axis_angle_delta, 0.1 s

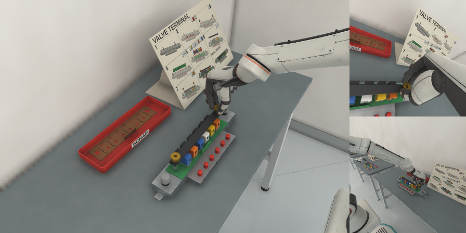R 622 -164 930, 1 1 -100, 83 -56 0, 17, tips 22 47 176, 34 82 177, 9 89 179, -14 61 79, -31 59 72. Base. Camera 306 631 1695, 38 -61 -69, -86 -51 -1

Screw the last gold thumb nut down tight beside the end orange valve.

position: -0.2 -0.1 0.0; rotation: 0.01 0.04 -1.00 15.0; gripper: 0.2; thumb: 0.8 3.0 -1.1; index: -0.3 -1.1 -0.4; middle: -0.1 -2.0 -0.8; ring: 0.0 0.0 0.0; little: 0.1 -0.1 0.1
base: 0.0 0.0 0.0
